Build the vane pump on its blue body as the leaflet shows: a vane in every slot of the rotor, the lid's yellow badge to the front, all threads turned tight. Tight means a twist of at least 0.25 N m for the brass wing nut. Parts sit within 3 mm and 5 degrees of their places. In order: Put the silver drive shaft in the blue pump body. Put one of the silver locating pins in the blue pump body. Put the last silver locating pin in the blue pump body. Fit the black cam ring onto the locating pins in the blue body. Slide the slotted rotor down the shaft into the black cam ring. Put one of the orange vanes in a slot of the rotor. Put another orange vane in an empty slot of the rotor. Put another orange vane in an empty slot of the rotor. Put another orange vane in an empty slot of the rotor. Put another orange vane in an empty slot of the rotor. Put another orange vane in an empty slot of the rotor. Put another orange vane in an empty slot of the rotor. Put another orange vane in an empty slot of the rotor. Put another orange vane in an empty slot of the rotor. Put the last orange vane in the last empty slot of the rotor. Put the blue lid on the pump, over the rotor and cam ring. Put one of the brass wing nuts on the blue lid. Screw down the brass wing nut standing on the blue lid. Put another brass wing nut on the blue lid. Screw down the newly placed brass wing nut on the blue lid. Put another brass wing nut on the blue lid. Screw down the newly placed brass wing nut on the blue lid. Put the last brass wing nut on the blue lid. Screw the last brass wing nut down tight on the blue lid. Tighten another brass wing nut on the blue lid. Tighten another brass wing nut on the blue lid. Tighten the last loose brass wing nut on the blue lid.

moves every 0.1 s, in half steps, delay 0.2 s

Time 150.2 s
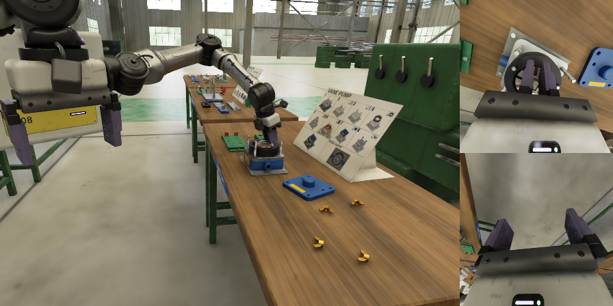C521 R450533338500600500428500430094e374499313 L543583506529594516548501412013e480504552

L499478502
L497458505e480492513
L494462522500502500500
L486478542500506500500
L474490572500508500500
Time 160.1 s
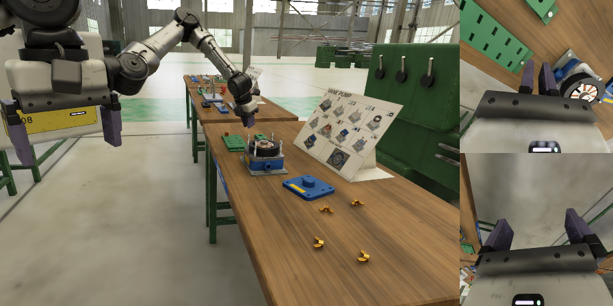C521 R450533338500600500428500430094e374499313 L523578542527594521564499423013e456481556

L450502598499536502500e436492513
L450512598499536502500e432518525
L452528594502536501500e430544535
L458548582502532501500
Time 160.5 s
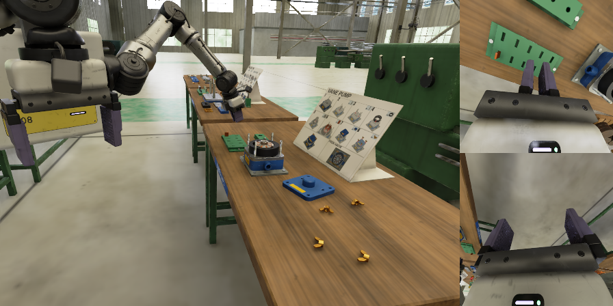C521 R450533338500600500428500430094e374499313 L512578564531594513541499409013e442477559

L466564566502526501500
L478568540502516501500
L490564520500508500500
L497548505500504500500
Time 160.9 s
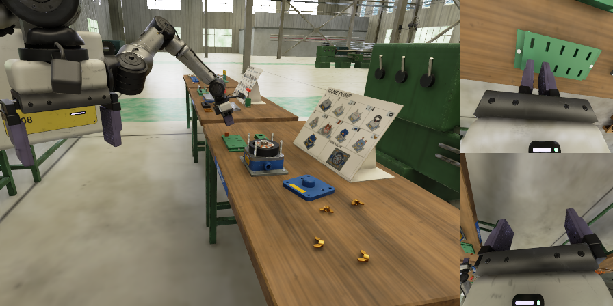C521 R450533338500600500428500430094e374499313 L504590580533594507521500402013e429489567

L499530502
L500514500
hold
hold
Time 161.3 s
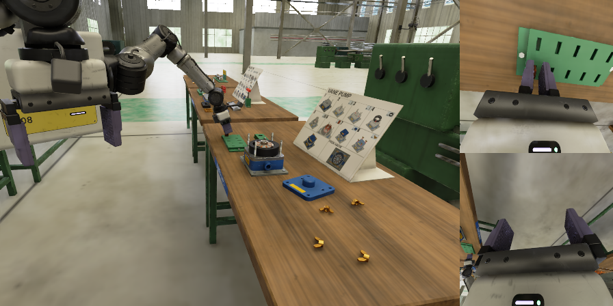C521 R450533338500600500428500430094e374499313 L503599582533594506519499402013e431497569

L500498500500500500487
hold
L500500500
hold
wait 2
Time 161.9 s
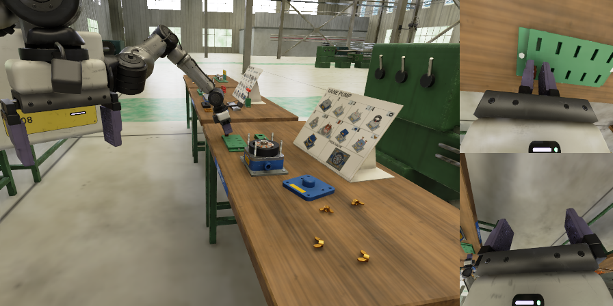C521 R450533338500600500428500430094e374499313 L503599582533594506519499402013e431497569

hold
hold
L500488500
L501470498
L504446493500494500500
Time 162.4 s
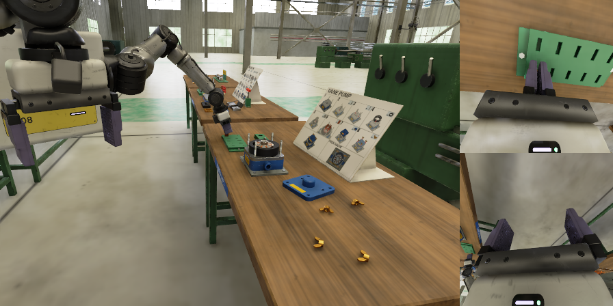C521 R450533338500600500428500430094e374499313 L503599582533594506519500402004e431497569

L509426482500488500500
L521414457500472500500
L532414433500458500500
L539434419500450500500e572408439
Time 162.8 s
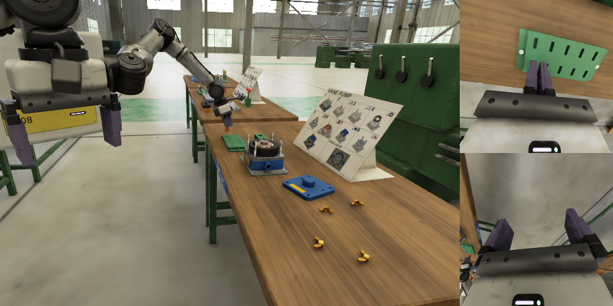C521 R450533338500600500428500430094e374499313 L504588580533594508523500403004e429489567

L540454413500446500500e571434446
L539472410500444500500e570462456
L542486405500438500500
L545498399500434500500
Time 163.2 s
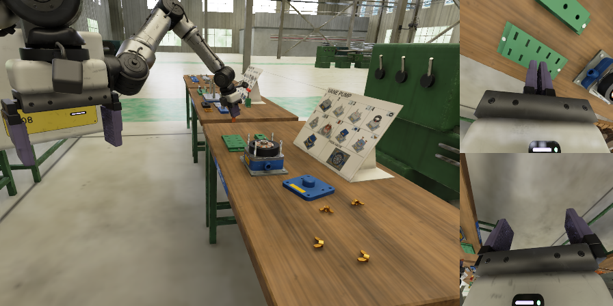C521 R450533338500600500428500430094e374499313 L512573564528594519555500417004e443470554

L545500393500432500500
L546500391498432499500
L545502393498432499500
L545502395500434500500
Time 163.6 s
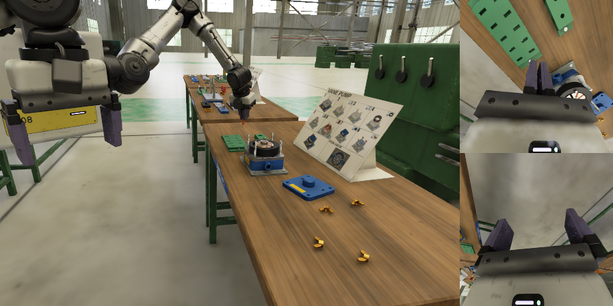C521 R450533338500600500428500430094e374499313 L522571539514594531590501457004e464471546

L543500398500438500500
L535502415500448500500
L523506444500464500500
L513514469500478500500
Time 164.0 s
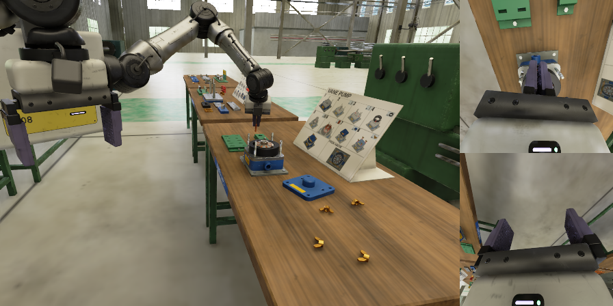C521 R450533338500600500428500430094e374499313 L531571519500594534600501499004e478479542

L506526487
L502528496
L500516500
L499504502
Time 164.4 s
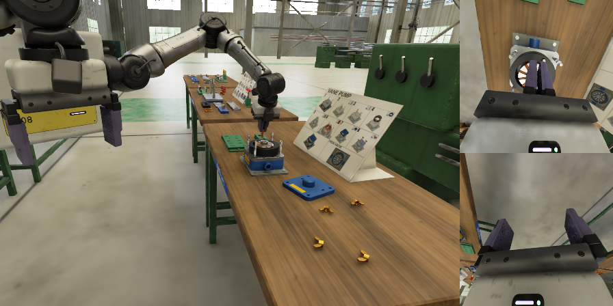C521 R450533338500600500428500430094e374499313 L534574511493594533598501518004e485487541

hold
L500500500
hold
hold
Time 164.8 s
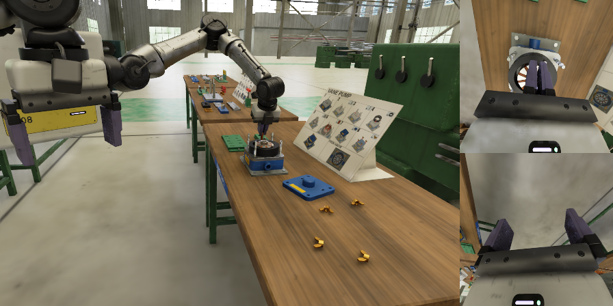C521 R450533338500600500428500430094e374499313 L534576511493594533598501518004e486488541

hold
L500500500501500498500
L501502498
L501504498499500497500
L501506498499500497500
L501508498
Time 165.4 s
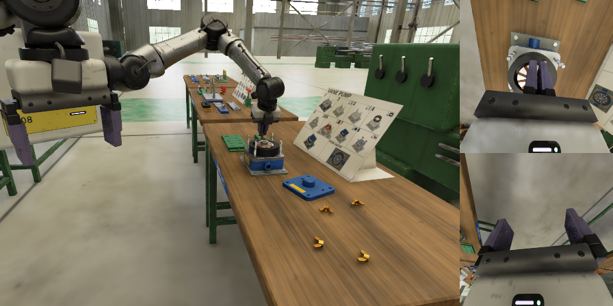C521 R450533338500600500428500430094e374499313 L534577511494594534598500518004e486488540

L501510498
L500510500
L500510500
L500510500
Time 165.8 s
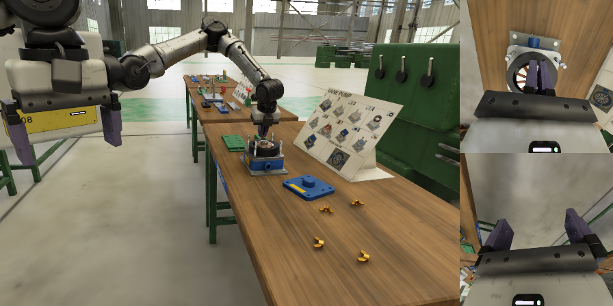C521 R450533338500600500428500430094e374499313 L534579510495594533598499518004e486489541

L501510498
L501510498
L501510498
L501510498
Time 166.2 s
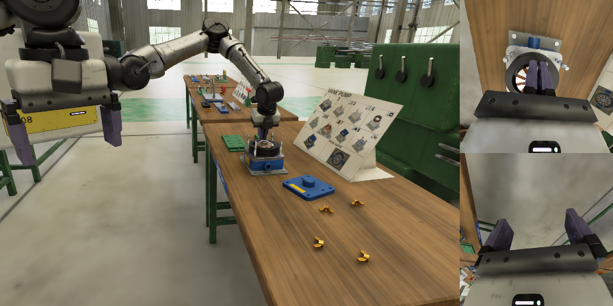C521 R450533338500600500428500430094e374499313 L534581510495594533598499518004e487491540

L501508498
hold
L501502498
hold
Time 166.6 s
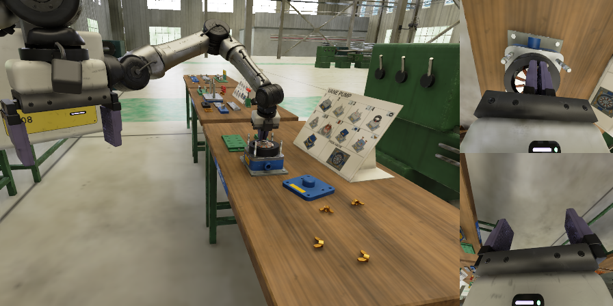C521 R450533338500600500428500430094e374499313 L534583510495594534598499518004e488492540

hold
L501500498500500500510
L501500498500500500509
hold
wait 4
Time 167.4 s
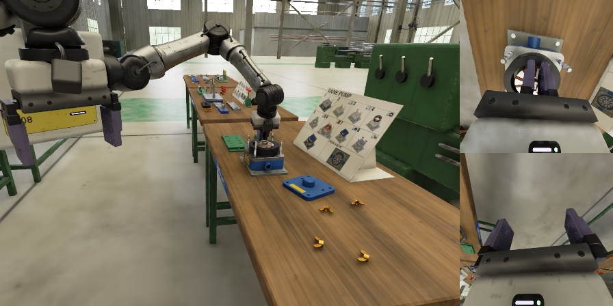C521 R450533338500600500428500430094e374499313 L534583510495594534598499518014e488493540

hold
hold
L500480500
L500460500500502500540
L506460492498508499540
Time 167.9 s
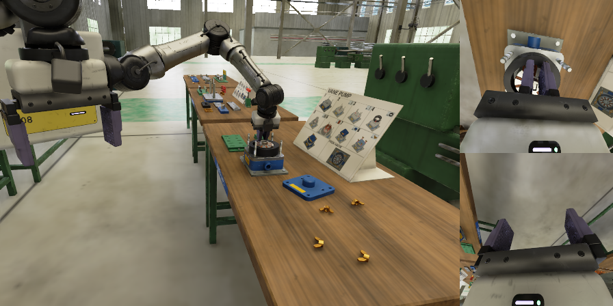C521 R450533338500600500428500430094e374499313 L534583510495594534598499518013e488493540

L511474481496518498540
L526488461494534499540
L537496442490552502532
L545500431488564503500
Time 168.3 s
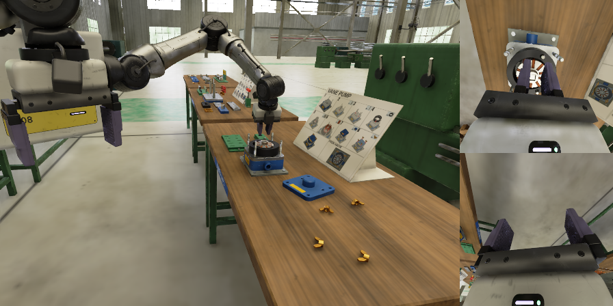C521 R450533338500600500428500430094e374499313 L536575508498595533599499511026e486489541

L550502424486570502500
L551502423487570505500
L547502421488570507500
L545502426489566508500
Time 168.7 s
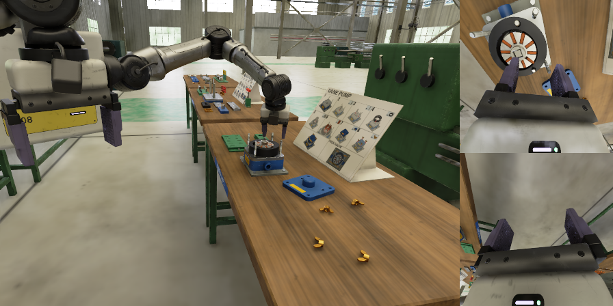C521 R450533338500600500428500430094e374499313 L545575494509597522594499466058e491499540

L540504435491562509500e528662469
L540514435491562509500e526652446
L544524424493568510500e532624420
L545546422495570511500
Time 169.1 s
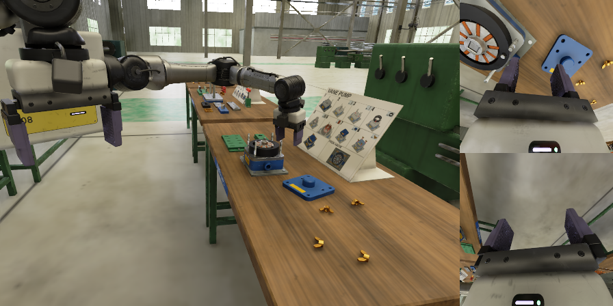C521 R450533338500600500428500430094e374499313 L555575479510599509567500426058e497528537

L544560424497568512500
L535570437497558510500
L525570452499542506500
L515556474500526504500
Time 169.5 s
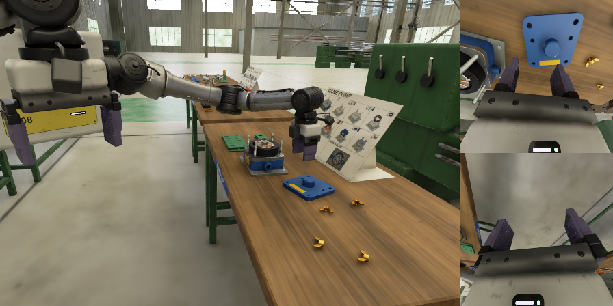C521 R450533338500600500428500430094e374499313 L564584463504600500522499402058e504550518

L506538492
L502522501
L501508503501500498500
hold
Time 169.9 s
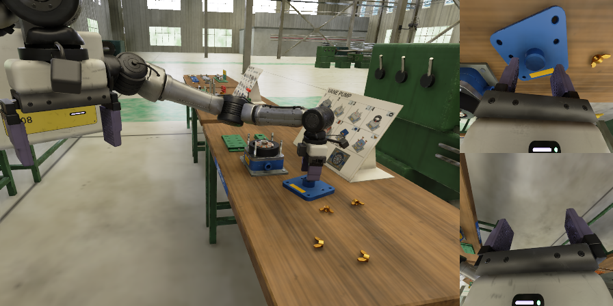C521 R450533338500600500428500430094e374499313 L568596456499600499500499400058e506556508

hold
L500500500
hold
hold
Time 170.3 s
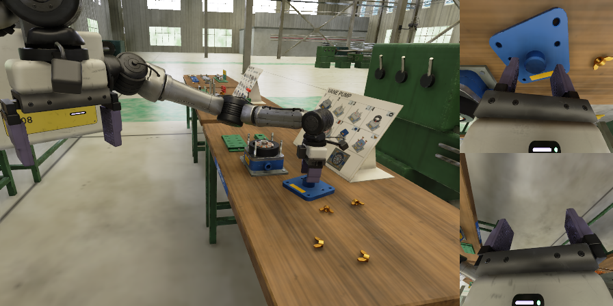C521 R450533338500600500428500430094e374499313 L568597456500600499500499400058e506556508

L500506500
L500512500
L499520502
L499526502
L499524502
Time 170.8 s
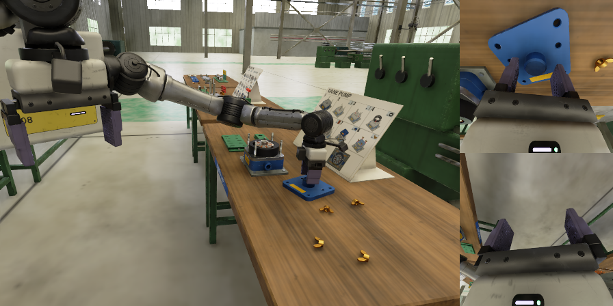C521 R450533338500600500428500430094e374499313 L568599456500600500500500400058e505557508

L499516502502500501500
hold
hold
L501500498500500500460
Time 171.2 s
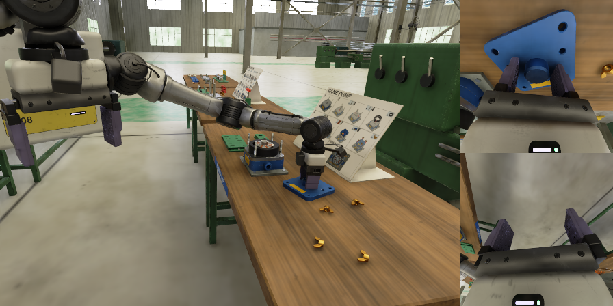C521 R450533338500600500428500430094e374499313 L568603456499600500500500400058e505558508

L500500500500500500460
L500500500500500500460
hold
L500500500500500500460
L500500500500500500460
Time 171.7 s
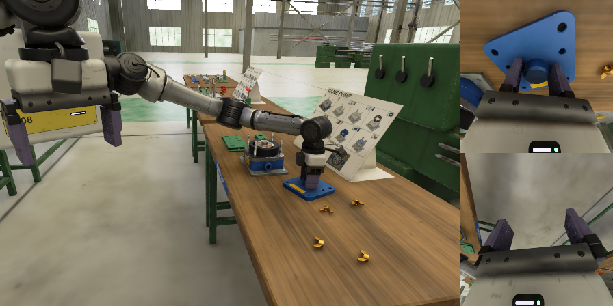C521 R450533338500600500428500430094e374499313 L568603456499600500500500400044e505559508

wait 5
L500488500
L500472500
L497442505
L492418516499504497500
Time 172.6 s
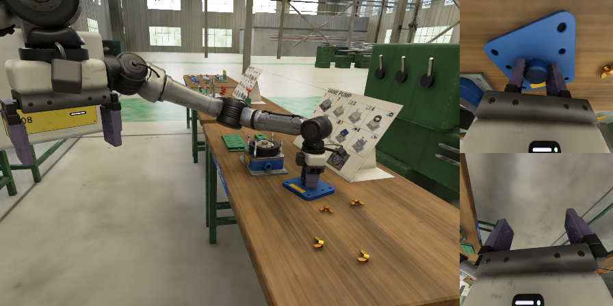C521 R450533338500600500428500430094e374499313 L568603456499600500500500400039e505558508

L477402542499508497500
L458402564500514500500
L449410577500516500500
L448420579500516500500
